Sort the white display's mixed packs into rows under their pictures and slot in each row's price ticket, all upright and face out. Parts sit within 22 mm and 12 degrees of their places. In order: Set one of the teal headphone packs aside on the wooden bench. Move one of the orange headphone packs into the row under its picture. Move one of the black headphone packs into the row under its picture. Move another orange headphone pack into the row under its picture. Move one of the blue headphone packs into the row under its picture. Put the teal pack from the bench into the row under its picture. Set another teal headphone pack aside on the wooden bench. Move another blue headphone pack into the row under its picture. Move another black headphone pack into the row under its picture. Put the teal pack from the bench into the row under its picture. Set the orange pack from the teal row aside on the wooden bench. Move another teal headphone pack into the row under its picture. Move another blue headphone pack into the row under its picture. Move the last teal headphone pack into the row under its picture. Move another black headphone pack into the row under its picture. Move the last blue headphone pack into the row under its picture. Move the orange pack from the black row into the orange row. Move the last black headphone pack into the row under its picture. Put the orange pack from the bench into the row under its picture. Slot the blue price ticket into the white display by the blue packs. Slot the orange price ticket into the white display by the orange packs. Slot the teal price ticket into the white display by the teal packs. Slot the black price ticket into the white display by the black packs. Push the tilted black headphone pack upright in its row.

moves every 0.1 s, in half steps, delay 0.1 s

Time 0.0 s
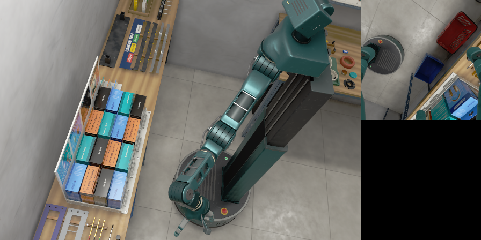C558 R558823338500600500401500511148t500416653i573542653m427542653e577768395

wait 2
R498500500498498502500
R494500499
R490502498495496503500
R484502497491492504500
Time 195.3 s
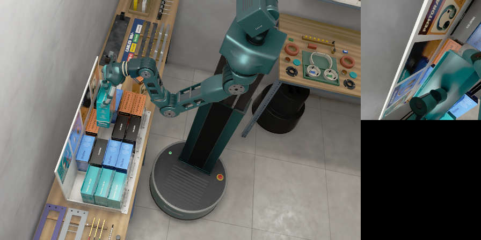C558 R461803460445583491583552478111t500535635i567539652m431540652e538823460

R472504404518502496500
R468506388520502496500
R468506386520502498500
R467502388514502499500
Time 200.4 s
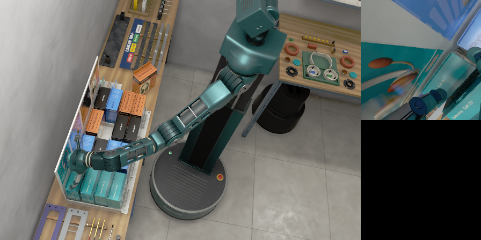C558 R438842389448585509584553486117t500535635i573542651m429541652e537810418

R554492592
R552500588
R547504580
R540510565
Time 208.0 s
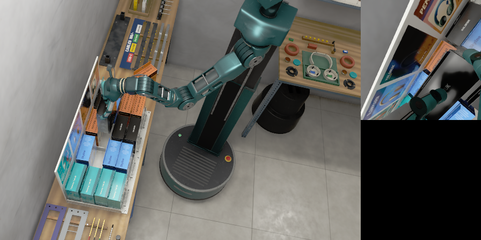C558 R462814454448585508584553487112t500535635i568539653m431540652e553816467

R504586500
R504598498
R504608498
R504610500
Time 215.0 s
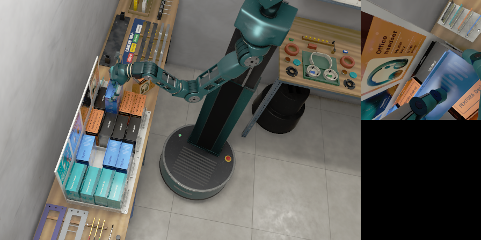C558 R466831490447585507583553485111t500535635i567539653m431540652e565830488

R504416526484500501500
R504416520488500501500
R503422512492500501500
R502436504
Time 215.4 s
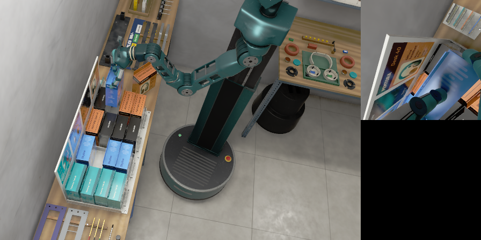C558 R467815495446584498583552480111t500535635i567539653m431540652e556824493

R500454500498500500500
R500476500
hold
hold
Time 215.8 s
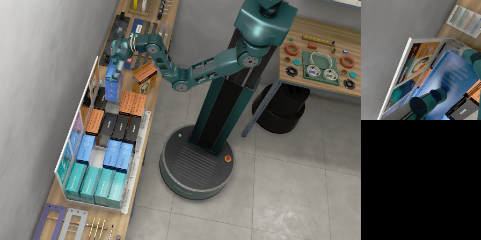C558 R467804496445584495582552478111t500535635i567539653m431540652e550819494

hold
R498500480504500500500
R494500456506500499500
R489502427512500497500
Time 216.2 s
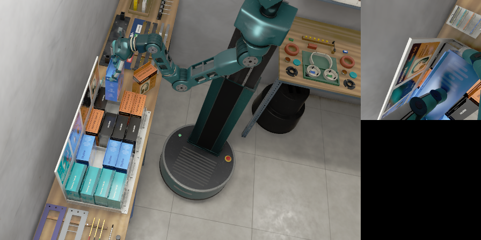C558 R467803495446584496582552479111t500535635i567539653m431540652e550819493

R488506407518500496500
R486506391516498497500
R486504387512498499500
R484500387
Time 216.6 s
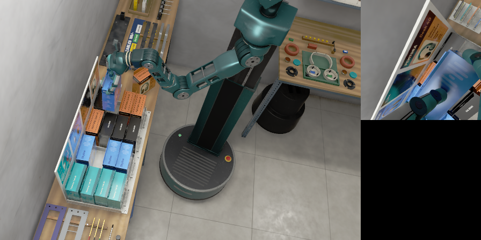C558 R465805480447585504583553484111t500535635i567539653m431540652e550817480

R484500389
R484496389
R486498387
R486498387500498500500
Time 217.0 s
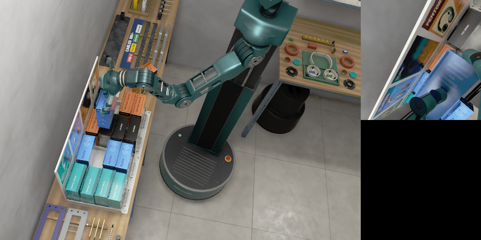C558 R461805453447585507584553486111t500535635i567539653m431540652e549811465

R484498387
R484498393
R487502403498498500500
R492512430
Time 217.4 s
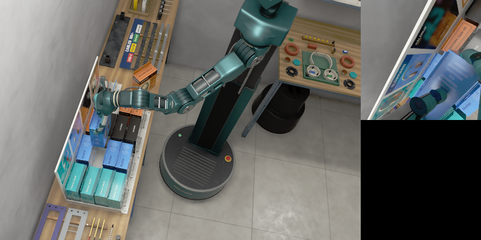C558 R458805432447585507584553487111t500535635i567539653m431540652e549802453

R496520460
R499516484
hold
hold
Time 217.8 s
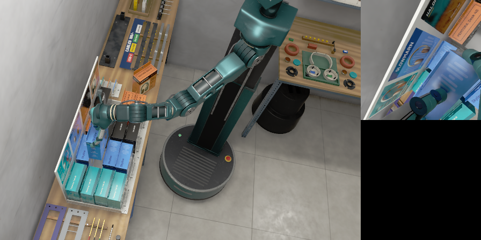C558 R456808419447585506584553487111t500535635i567539653m431540652e549798448

hold
hold
hold
R500512502
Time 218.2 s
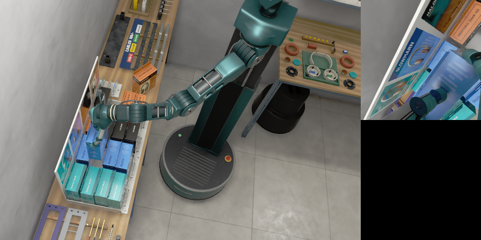C558 R456808419447585506584553487111t500535635i567539653m431540652e549798448

R500526502
R500542504
R500548502
R500546500
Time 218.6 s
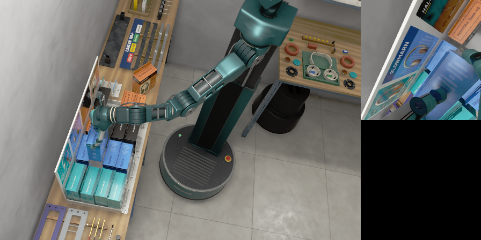C558 R456813419447585506584553487111t500535635i567539653m431540652e550801449

R500534500
R502518500
hold
hold
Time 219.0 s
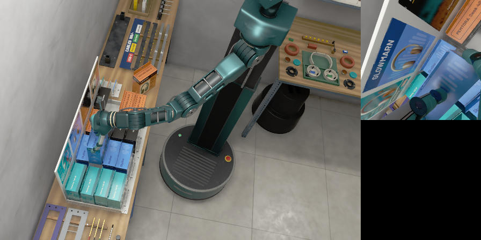C558 R456821419447585506584553487111t500535635i567539653m431540652e552804450

hold
hold
R500514498502498500500
R500534496504498500500
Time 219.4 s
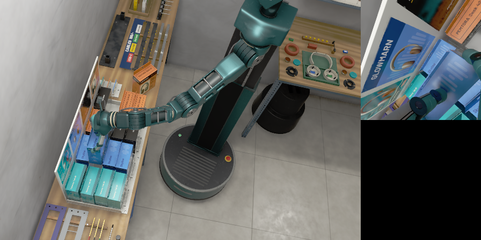C558 R456821419447585506584553487111t500535635i567539653m431540652e552804450

R500564496
R498582496
R500598500
R500600500
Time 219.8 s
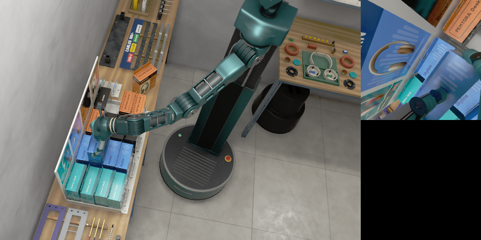C558 R455831419447585507584553489111t500535635i567539653m431540652e553806450

R502588500
R502570500
R502550500
R500534500
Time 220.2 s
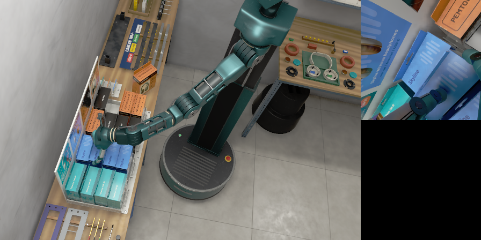C558 R455850419447585507584553489111t500535635i567539653m431540652e554808451

R500516500
hold
hold
hold
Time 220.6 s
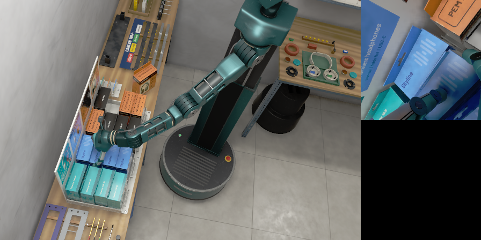C558 R455856418447585506584553489111t500535635i567539653m431540652e554807451

Ri501500501m499501500
Ri499499501m499500501
Ri498499502m500500501
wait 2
Ri499499501
hold
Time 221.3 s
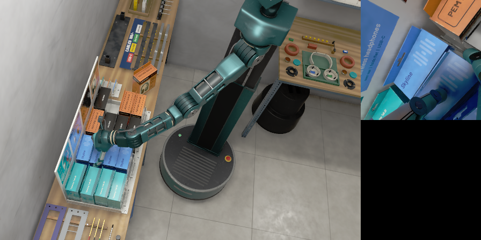C558 R455857419447585507584553489114t500535635i568540654m429541652e553807451

hold
hold
R500482500
R500460502
R498430504
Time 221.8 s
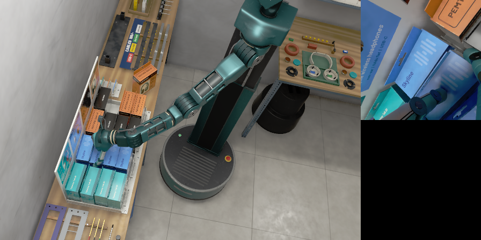C558 R455854419447585507584553489114t500535635i569540654m429541652e554807451

R497418516i503502498m499500500
R488434551500502500500i503502498
R480466588
R473488607
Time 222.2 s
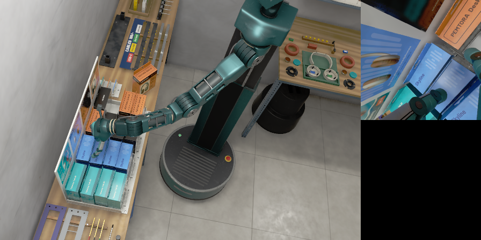C558 R454840426447585507584553488115t500535635i570541653m429541652e554810454

R472498609500502500500
R475502607
R478504596
R486514568
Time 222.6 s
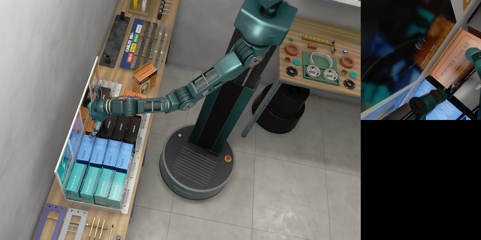C558 R448840448448585507584553488116t500535635i571541652m429541652e553815466

R491524537500502500500
R497520514
hold
hold
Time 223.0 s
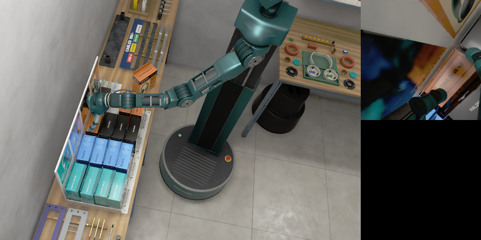C558 R447844456448585508584553487116t500535635i571541652m429541652e552817471

hold
hold
hold
R498520500
R498540500502498500500
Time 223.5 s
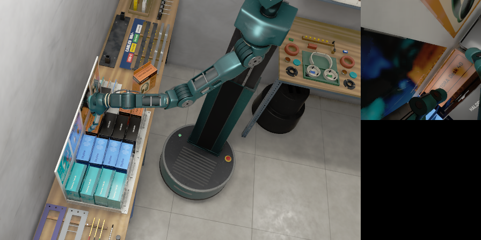C558 R447844456448585508584553487116t500535635i571541652m429541652e552817471

R500548500
R502542502
R503526506
R503510510
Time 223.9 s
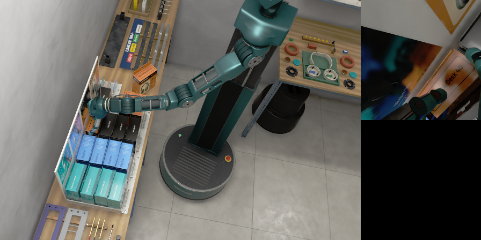C558 R446852456448585508584553488116t500535635i571541652m429541652e553818471

R501504510i501501500
R501502506i501500501
R500502500i500500501
R497502494i502501500
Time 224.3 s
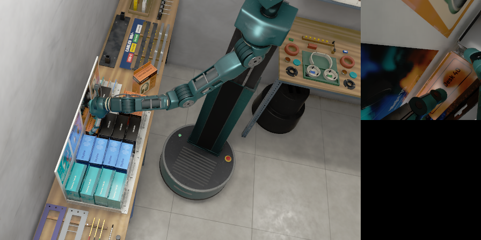C558 R447853457448585508584553488114t500535635i569540654m429541652e554819472

R497508494i504503499
R500514498i506504497
R502518500i506503497
R500516502i503502497m499501500
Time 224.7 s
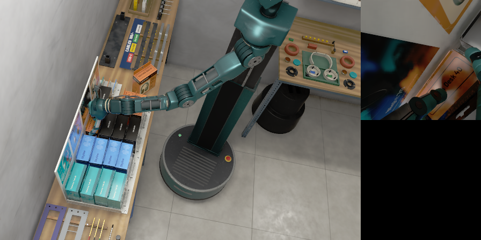C558 R447855456448585508584553488116t500535635i571541653m429541652e554818471

R500510502i503502497m500500501
Ri502501498
hold
R500500500i501500501
Ri498499501m499501499
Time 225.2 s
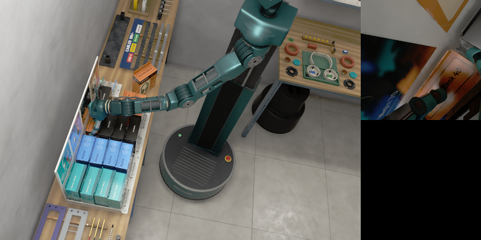C558 R447857456448585508584553488116t500535635i571541652m429541653e554819472

Ri494497501
Ri496498501
Ri497498500m500500499
Ri497498500m499501498
Rm498501498
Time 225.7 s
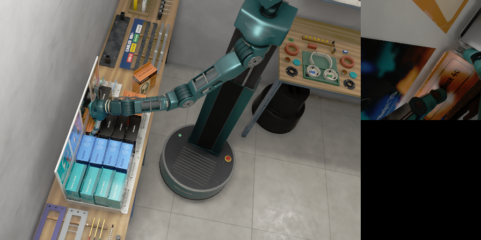C558 R447857456448585508584553488115t500535635i568539652m428542652e554819472

Ri496498500m499500499
Ri496498501m503498500
Rm506497502
Ri498499502
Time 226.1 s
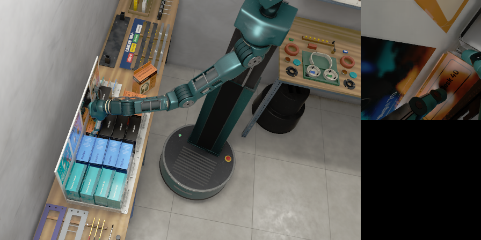C558 R447857456448585508584553488114t500535635i566538652m427542650e554819472

hold
hold
hold
Ri499499501m505497501
Ri500500501m507496502
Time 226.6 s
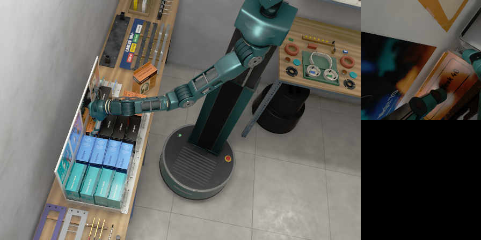C558 R447857456448585508584553488113t500535635i567539653m428541651e554819471

Ri501500500
hold
Ri500500499
Ri500500499
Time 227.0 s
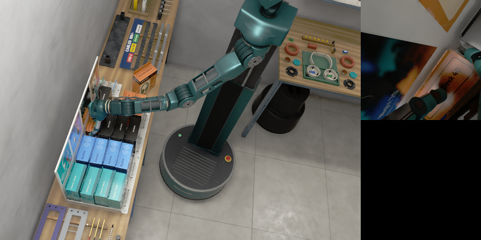C558 R447856456448585508584553488113t500535635i570540652m431540652e554819471

hold
hold
Ri496498502
Ri494496503
Ri493496503
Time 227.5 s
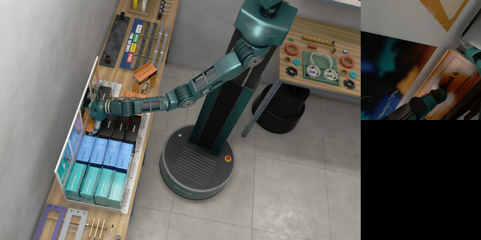C558 R447857456448585508584553488113t500535635i570541652m432539652e554819471

Ri492495503
R500496500
R500482500i493496502
R500462500i495497501
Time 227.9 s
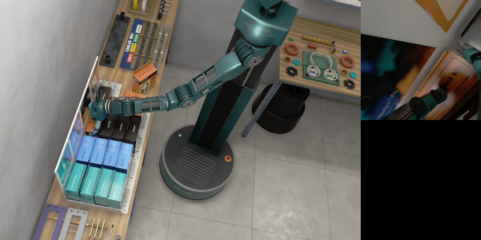C558 R447857456448585508584553488112t500535635i568539653m431540651e554819471

R500432500i497498500
R500408500
R500392500
R502390500
